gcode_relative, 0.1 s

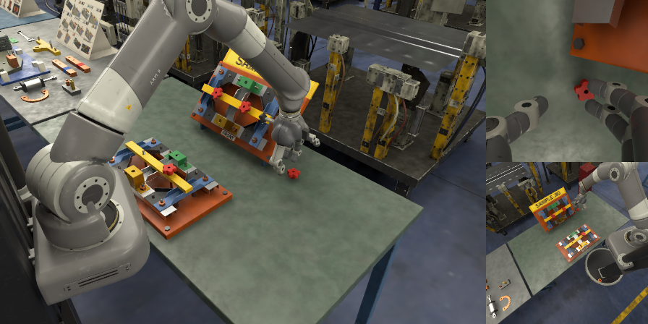R 655 195 85, 8 4 -100, 90 43 9, 50, tips 0 -38 176, 30 36 178, 0 35 178, -30 124 157. Base. Camera 105 -615 812, 35 72 -60, 90 -43 1

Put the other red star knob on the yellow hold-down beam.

G91 G1 X11.3 Y2.5 Z-8.0 A0.0 B0.0 C3.0 S49.9
